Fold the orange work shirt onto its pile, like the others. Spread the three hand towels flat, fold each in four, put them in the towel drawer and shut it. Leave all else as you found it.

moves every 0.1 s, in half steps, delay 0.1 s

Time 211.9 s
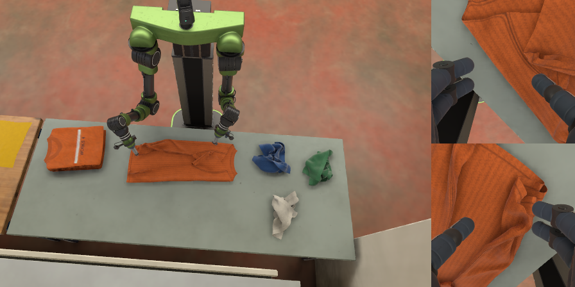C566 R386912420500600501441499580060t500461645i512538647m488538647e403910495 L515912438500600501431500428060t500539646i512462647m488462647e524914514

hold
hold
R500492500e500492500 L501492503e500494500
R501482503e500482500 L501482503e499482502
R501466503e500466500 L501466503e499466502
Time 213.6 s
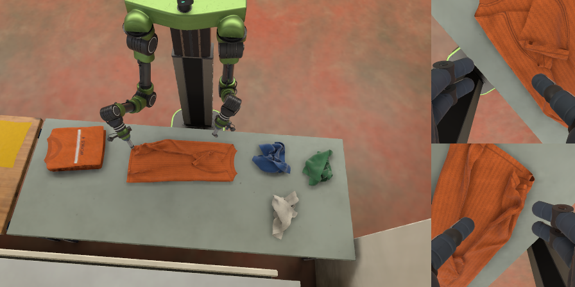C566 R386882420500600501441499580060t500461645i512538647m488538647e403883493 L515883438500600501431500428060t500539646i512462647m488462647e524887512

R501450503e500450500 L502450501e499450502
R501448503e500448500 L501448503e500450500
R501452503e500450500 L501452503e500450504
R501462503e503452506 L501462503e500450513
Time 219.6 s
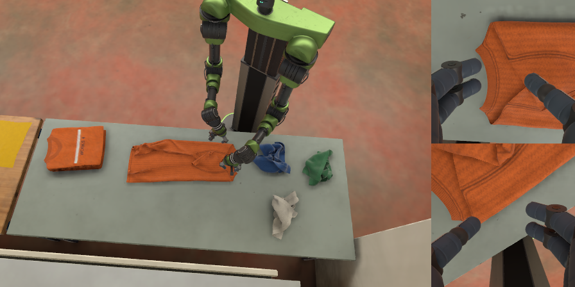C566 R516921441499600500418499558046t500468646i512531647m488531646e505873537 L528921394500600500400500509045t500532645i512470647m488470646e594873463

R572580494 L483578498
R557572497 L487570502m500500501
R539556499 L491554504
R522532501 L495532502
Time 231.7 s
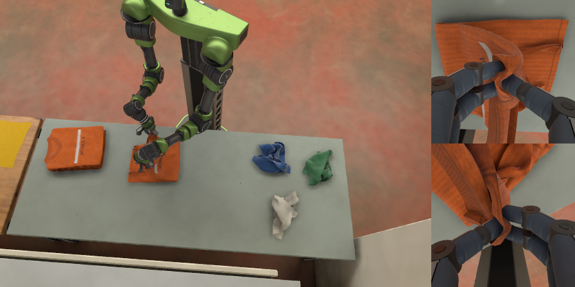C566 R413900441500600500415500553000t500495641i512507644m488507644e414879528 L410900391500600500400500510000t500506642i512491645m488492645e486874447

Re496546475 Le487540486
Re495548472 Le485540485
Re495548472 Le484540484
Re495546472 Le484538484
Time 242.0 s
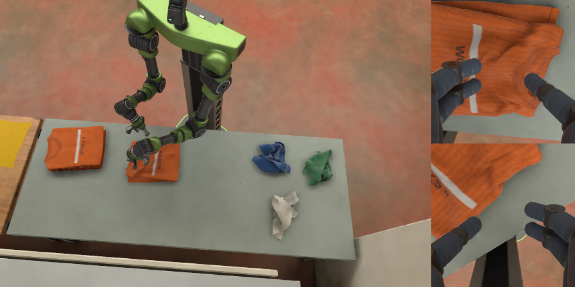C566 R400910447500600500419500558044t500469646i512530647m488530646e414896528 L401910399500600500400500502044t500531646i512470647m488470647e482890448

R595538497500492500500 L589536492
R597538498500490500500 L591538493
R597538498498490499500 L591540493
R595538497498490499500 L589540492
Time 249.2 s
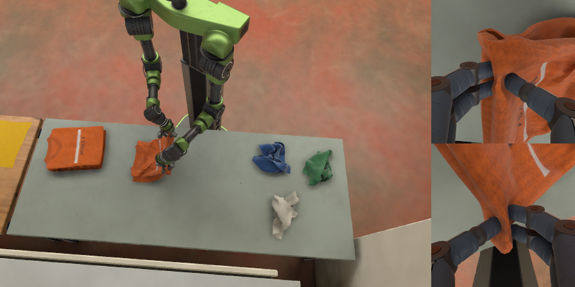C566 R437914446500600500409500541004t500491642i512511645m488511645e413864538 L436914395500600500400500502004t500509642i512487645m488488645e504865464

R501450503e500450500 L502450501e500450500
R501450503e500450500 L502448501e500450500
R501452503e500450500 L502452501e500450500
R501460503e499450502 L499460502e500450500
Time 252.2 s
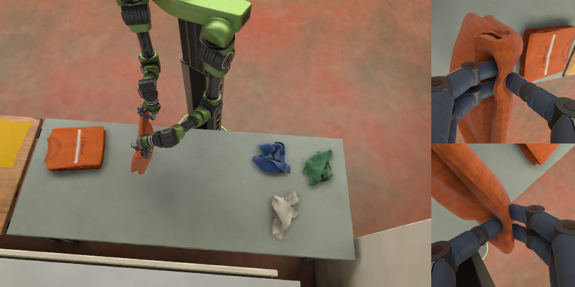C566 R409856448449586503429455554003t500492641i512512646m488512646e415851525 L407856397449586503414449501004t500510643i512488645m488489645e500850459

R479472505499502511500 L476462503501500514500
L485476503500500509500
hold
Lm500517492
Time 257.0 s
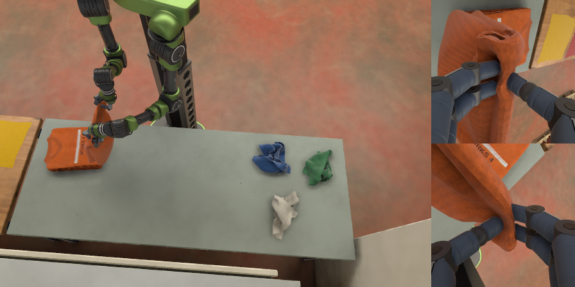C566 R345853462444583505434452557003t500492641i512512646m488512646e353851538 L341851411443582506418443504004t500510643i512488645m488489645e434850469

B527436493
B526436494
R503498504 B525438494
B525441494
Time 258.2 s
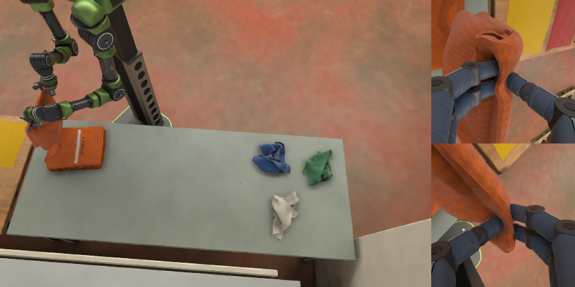C566 R271853482445583508436452561003t500492641i512512646m488512646e286851557 L265851432444582508418443508004t500510643i512488645m488489645e364850484

hold
hold
hold
hold
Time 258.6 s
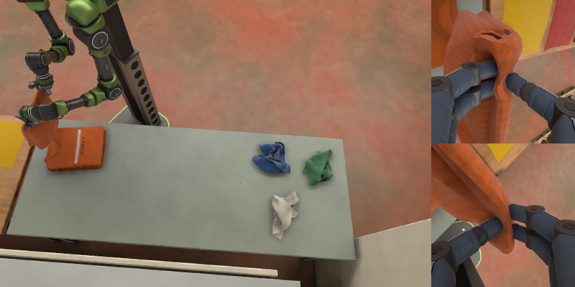C566 R269853483445583508436452561003t500492641i512512646m488512646e284851557 L262851433443582508418443508004t500510643i512488645m488489645e363850485

hold
hold
hold
hold
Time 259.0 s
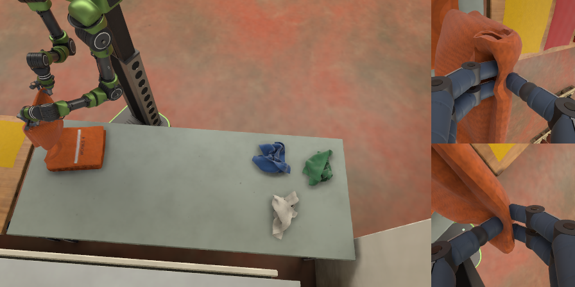C566 R269853483445583508437452560003t500492641i512512646m488512646e284851557 L263851433443582509418443508004t500510643i512488645m488489645e363850484

hold
hold
L504498502
hold
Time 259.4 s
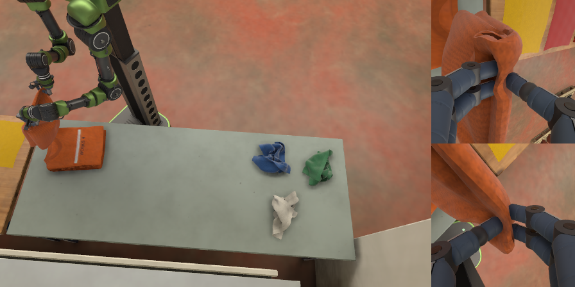C566 R269853483445583508437452561003t500492641i512512646m488512646e284851557 L263851433443582508418443508004t500510643i512488645m488489645e363850484

hold
hold
hold
hold
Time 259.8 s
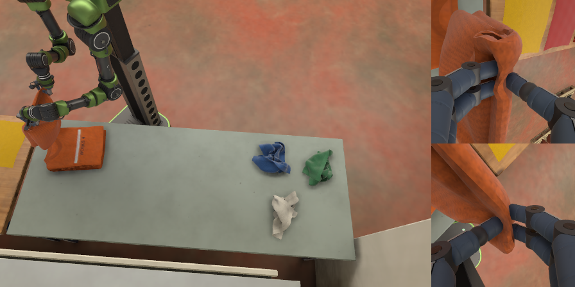C566 R269853483445583508437452560003t500492641i512512646m488512646e284851557 L262851433443582508418443508004t500510643i512488645m488489645e363850484

hold
hold
hold
hold
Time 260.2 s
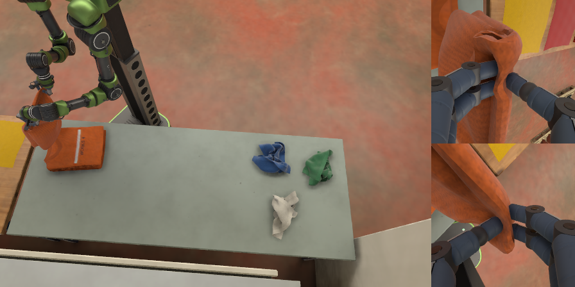C566 R269853483445583508437452561003t500492641i512512646m488512646e284851557 L263851433443582508418443508004t500510643i512488645m488489645e363850484

hold
hold
hold
hold
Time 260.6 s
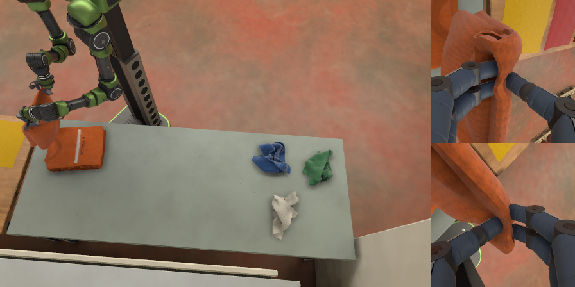C566 R269853483445583508437452560003t500492641i512512646m488512646e284851557 L263851433443582508418443508004t500510643i512488645m488489645e363850484

hold
hold
hold
hold
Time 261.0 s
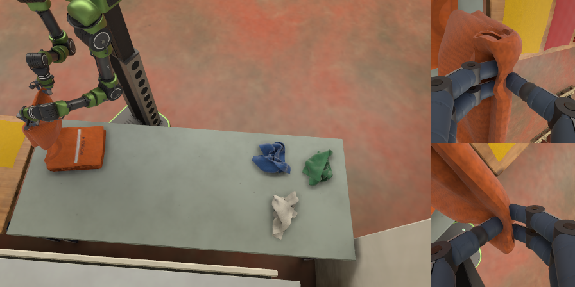C566 R269853483445583508437452560003t500492641i512512646m488512646e284851557 L263851433443582508418443508004t500510643i512488645m488489645e363850484

hold
hold
hold
hold
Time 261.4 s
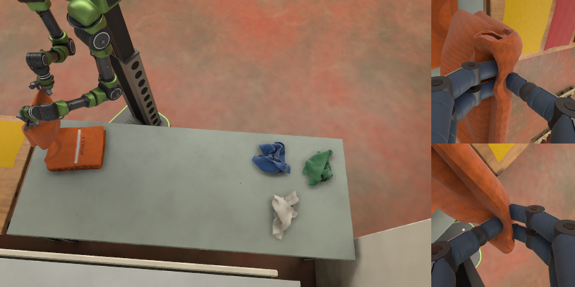C566 R269853483445583508437452560003t500492641i512512646m488512646e284851557 L263851433443582508418443508004t500510643i512488645m488489645e363850484

hold
hold
R492498493 L497498494500498500500
R484498484500498500500 L488500484
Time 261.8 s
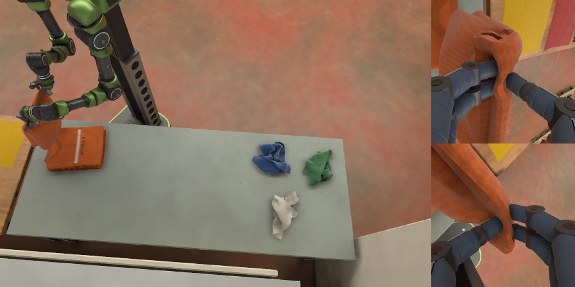C566 R269853483445583508437452560003t500492641i512512646m488512646e284851557 L263851433443582508418443508004t500510643i512488645m488489645e362850484

R468498471 L480500471502494501500
R459498462499496502500 L474500461503494499500
R451498457499496502500 L470500454503492499500
R450496454501496503500 L469500453503492499500
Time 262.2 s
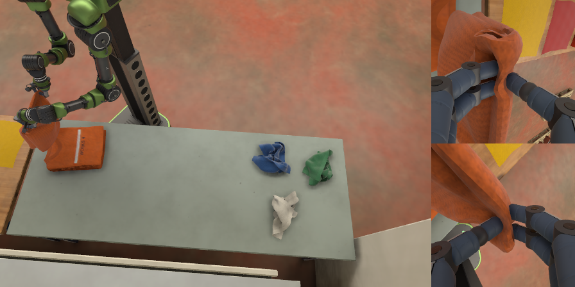C566 R263853477444583507436452560003t500492641i512512646m488512646e284850551 L259851427444582508418443504004t500510643i512488645m488489645e358849479

R452496455501496503500 L470500454502490501500
R452496455499494502500 L470498454502490501500
R452498455499494502500 L470500454502492501500
R452498455 L470502454502492501500
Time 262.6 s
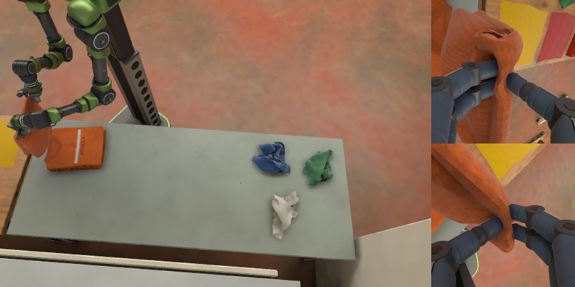C566 R254852468444582506434451557003t500492641i512512646m488512646e282849543 L253852418443582506418443499004t500510643i512488645m488489645e353847474

R454506454500496500500 L471508452502492501500
R460512453 L474516452
R471520461499498502500 L481520460500496500500
R484520471 L487520470
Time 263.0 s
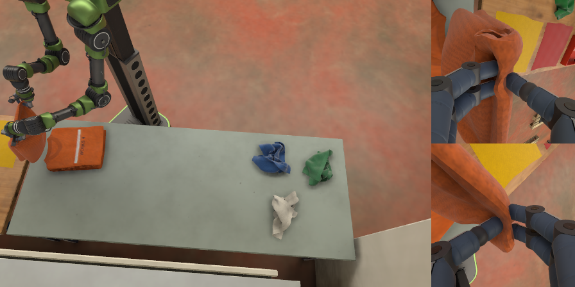C566 R246854460444582505433451556003t500492641i512512646m488512646e279847537 L247854410443582505418443495004t500510643i512488645m488489645e349845468

R494514485 L495512484
hold
hold
hold
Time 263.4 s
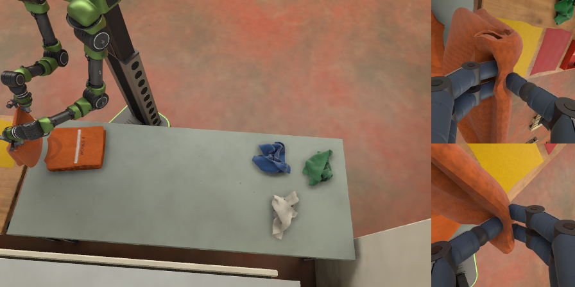C566 R244856456443582505434450556003t500492641i512512646m488512646e279847536 L246856406443582505418443494004t500510643i512488645m488489645e348844467

hold
hold
hold
hold
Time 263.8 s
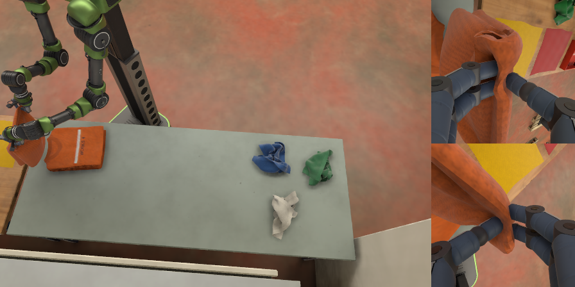C566 R244856457443582505433450556003t500492641i512512646m488512646e279847536 L246856406443582505418443494004t500510643i512488645m488489645e348844467

hold
R507506504 L507508504
R513518505 L514518503
R520532504501500498500 L521532503501500498500
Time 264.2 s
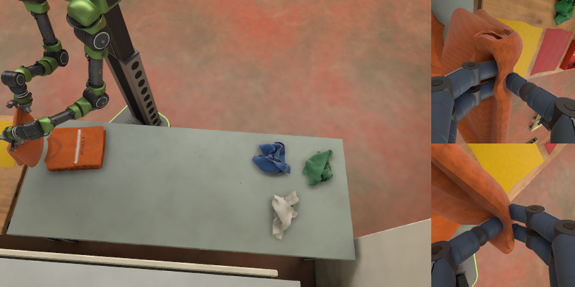C566 R245857457443582505433450556003t500492641i512512646m488512646e279848537 L247857406443582504418443494004t500510643i512488645m488489645e349845468

R528542504 L526540503
R532548504499500497500 L532548504499500497500
R534550505 L534550505
R537546507498500495500 L538546505497500496500
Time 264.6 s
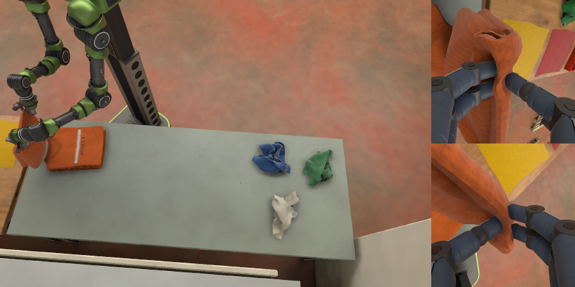C566 R250865457444583505433451556003t500492641i512512646m488512646e281849541 L251865407444583505417444494004t500510643i512488645m488489645e352846471

R540544506499500493500 L541542504499500493500
R543540505498500492500 L544538503499500493500
R545540504499500493500 L546538503499500493500
R547540505499500493500 L546538503499500493500
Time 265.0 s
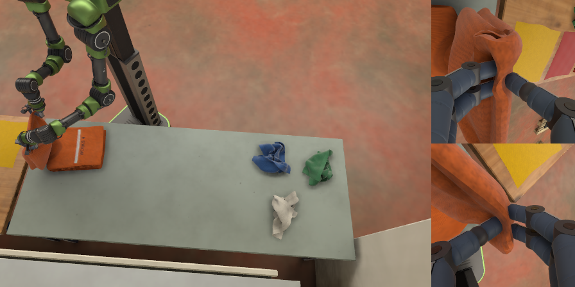C566 R257873457447585505431454556003t500492641i512512646m488512646e282849545 L259873407447585504415447495004t500510643i512488645m488489645e356848474

R547538505498500492500 L545538504499500490500
R545538504499500490500 L545538504500500491500
R545538506499500490500 L545538504499500493500
R545540504499500490500 L544538503499500493500i500517492
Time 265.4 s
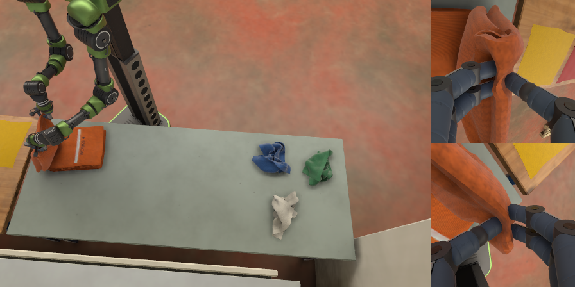C566 R265880457451587504429458556003t500492641i512512646m488512646e283850548 L267880407452587504413452495004t500510643i512488645m488489645e359849477

R545540506499500490500 L544540503499500490500
R543540505499500490500 L544540503499500490500
R543540505499500490500 L543540505499500490500
R545542506499500490500 L543540505499500490500
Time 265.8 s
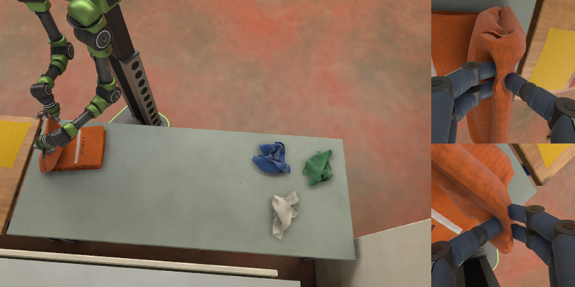C566 R273887458456590504427462556003t500492641i512512646m488512646e284850550 L275888408456590504410457495004t500510643i512488645m488489645e362849480

R543542505499500490500 L543540505499500490500
R543542505499500490500 L543540505499500490500
R543540505499500490500 L544540503499500490500
R542540507499500490500 L544540503500500491500
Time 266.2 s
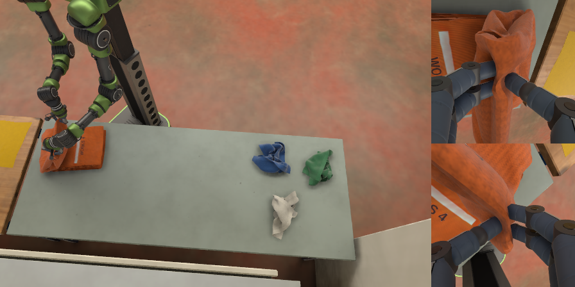C566 R281895458462592503425467557003t500491641i512511645m488511646e285850552 L283895408462592503408462495004t500510643i512488645m488489645e364850482

R542540507499500490500 L543540505500500491500
R542542507499500490500 L543540505500500491500
R543542505499500490500 L543540505499500490500
R543542505499500490500 L543540505499500490500
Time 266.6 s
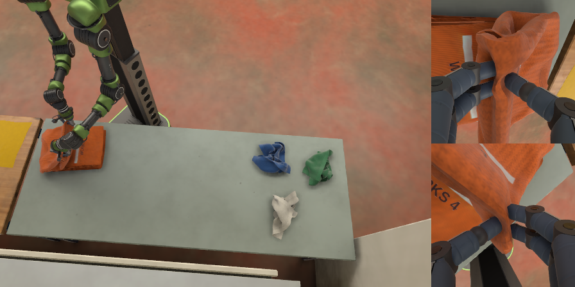C566 R288903459467594503423471557003t500491641i512511645m488511646e285851553 L290903409467594503406467495004t500510643i512488645m488489645e366850484

R543542505499500490500 L541542504499500490500
R543542505499500490500 L541542504499500490500
R541542504499500490500 L541542504499500490500
R541542504500500488500t500518491 L541542504498500487500
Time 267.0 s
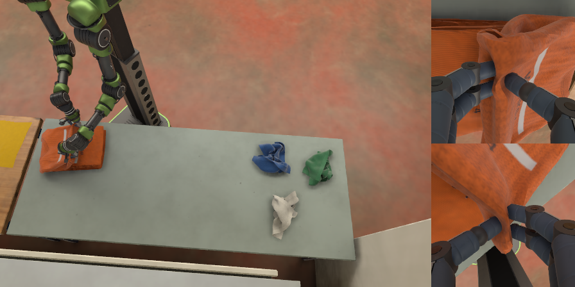C566 R296911459472596503421476557003t500491642i512511645m488511646e285851553 L298911409472596502404473496004t500510642i512488645m488489645e368851486

R541542504498500487500 L541542504498500487500
R541542504498500487500 L541542504500500488500
R540542506498500487500 L542542502500500488500
R541542504500500488500 L541542504499500490500
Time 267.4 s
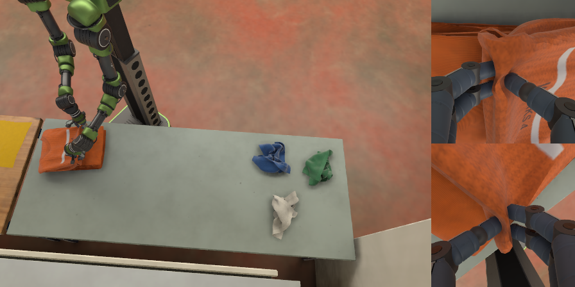C566 R304919459479598502420482557003t500491642i512511645m488511646e286850553 L306919409479598502402479496004t500509642i512488646m488489645e368851487

R541542504499500490500 L541542504499500490500
R541542504499500490500 L541542504500500488500
R540542506497500489500 L541540504500500488500
R534536505499500490500 L534534505499500490500
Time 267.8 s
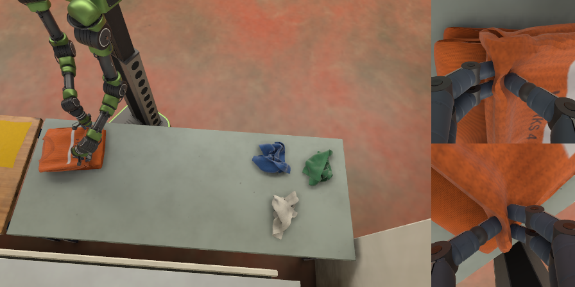C566 R311926460485599501419487557003t500491642i512511645m488511646e286850551 L313926410486599502401486496004t500509642i512488646m488489645e369851487

R527526505498500492500 L528526504
R517514502 L515514501498500495500
R507508504499500497500 L508506502499500497500
hold
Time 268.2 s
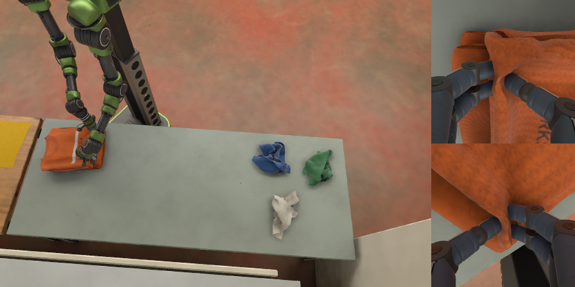C566 R315931460489599501418491557003t500491642i512511645m488511646e287850550 L317931410490599501401490496004t500509642i512488646m488489645e369851487

hold
hold
R503498504 L501498503
R504494502t500518491 L501496503i500517492m500517492
R505494503t500512494i500489495m500488494 L504496502t500488495i500512495m500512495
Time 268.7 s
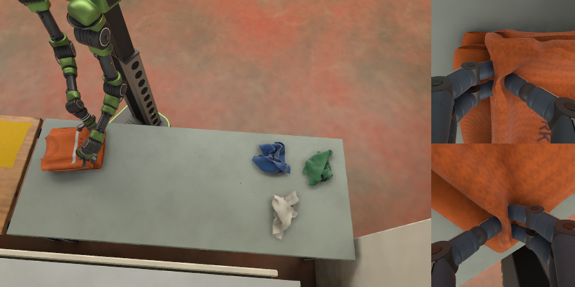C566 R315930460489599501418491557003t500491642i512511645m488511646e287850550 L317930410490599501401490496004t500509642i512488646m488489645e369851488

R508496502t500499500i500499499m500499498 L508498502t500501501i500501499m500501499
R511498501t500487503i500510501m500510500 L511498501t500513503i500491501m500491501
R511500501t500489504i500508502m500507501 L511498501t500511503i500493501m500493501
R511500501t500482503i500516501m500515501 L511498501t500518502i500485501m500484501
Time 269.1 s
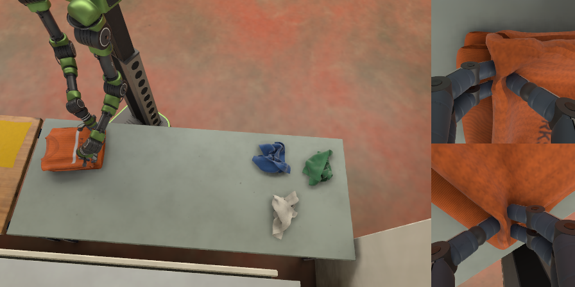C566 R317930460489599501418491557013t500485644i512515645m488515645e287850550 L319930410490599501401490496014t500515644i512485646m488485646e369851488

R511498501t500492501i500511501m500506501 L511498501t500510501i500495500m500494500
R511498501t500490500i500517500m500511500 L512498500t500517500i500489500m500489500
R511498501t500498500i500510500m500503500 L512498500t500510500i500496500m500497500
R509500500t500493500i500515499m500508500 L511498501i500491500m500491500
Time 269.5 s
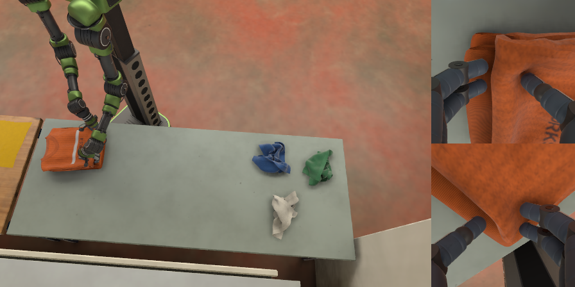C566 R319930460489599501418491557039t500472646i512529647m488526647e287850550 L321930409490599501401490496041t500532646i512474647m488474646e369851488

R508500502 L508498502t500501500m500494500
Ri500504500m500505500 Lt500499500
hold
R501498503i500497501
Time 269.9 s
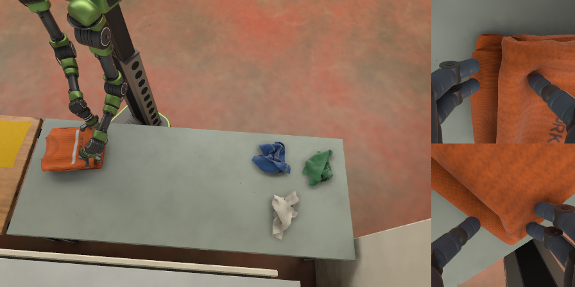C566 R320930460489599501418491557052t500466646i512539646m488532647e288850549 L322930409490599501401490496051t500535645i512467647m488467647e370851489

Ri500496501
Ri500495500
Ri500496500
hold
Ri500498500
Ri500498500
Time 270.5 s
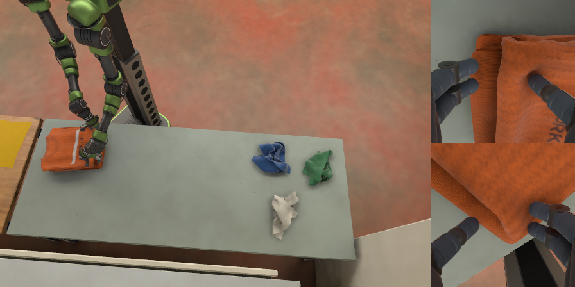C566 R320930460489599501418491557050t500466646i512533647m488533647e288850549 L322930409490599501401490496051t500535645i512467647m488467647e369851489

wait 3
R503484504t500498500i500501500m500502500 L504484502t500501500i500498500m500498500
R503466504t500496500i500503500m500504500 L504466502t500504500i500495500m500495500
R497444505499500502500t500493500i500507500m500507500 L497442501t500506500i500493500m500493500
R487430507500500504500t500497500i500504500m500504500 L489426499t500504500i500496500m500496500
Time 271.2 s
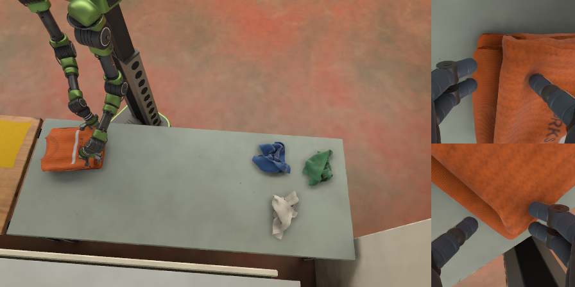C566 R320925460489599501418491557056t500463646i512535647m488536647e287850551 L322925409490599501401490496057t500538645i512463647m488464647e370851490

R473424508501502510500t500490500i500511500m500510500 L476418498t500510500i500490500m500490500
R461424508501504514500t500496500i500504500m500504500 L465418497501500503500t500504500i500496500m500496500
R451430510499506518500t500489500i500511500m500511500 L455420494t500511500i500489500m500489500
R449434511501506519500t500497500i500503500m500503500 L452422492t500503500i500497500m500496500
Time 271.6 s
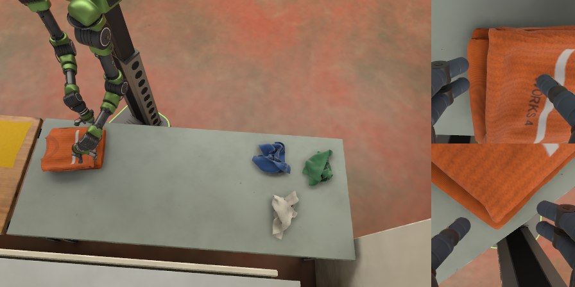C566 R314912461482598501420485559070t500456646i512543647m488543647e286851554 L317911408489599501401489496072t500545646i512456647m488456647e370851490

R446436511501504519500t500489500i500511500m500511500 L450424491t500511500i500489500m500489500
R446434511501504519500t500496500i500504500m500504500 L450424491501500503500t500504500i500496500m500496500
R445434513501504519500t500489500i500512500m500512500 L449424493t500511500i500489500m500489500
R445436513501506519500t500496500i500504500m500504500 L451424494t500504500i500496500m500496500
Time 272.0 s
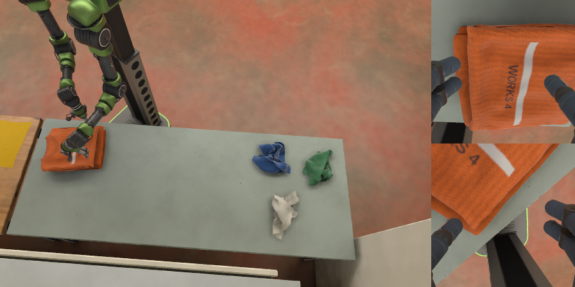C566 R304900463471596502424476560087t500447646i512552647m488552647e285851556 L308897406488599501401488496089t500553646i512448647m488448647e367850485

R445436513500506521500t500489500i500512500m500512500 L449424493499500502500t500511500i500488500m500489500
R448438512499504518500t500495499i500505499m500505499 L451426494t500504500i500495500m500496500
R456446510500504516500t500488499i500512499m500512499 L458436493501500503500t500512500i500488500m500488500
R467460507500502512500t500488500i500511500m500511500 L470452497501500503500t500512500i500486499m500486499
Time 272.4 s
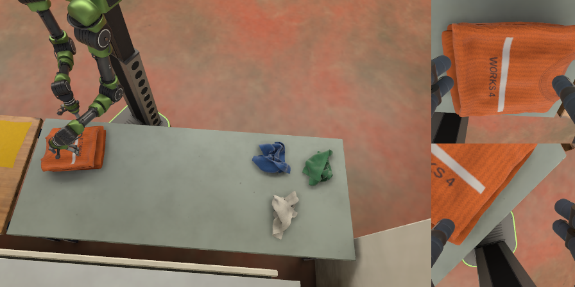C566 R295889465461592503429468563106t500438646i512561647m488561647e285851557 L299884405487599501401487496107t500563646i512438647m488439647e364850479

R479476505500502509500 L483472498
Rt500492500i500508500m500508500 L493486501t500507499
Lm500498500
Lt500502500
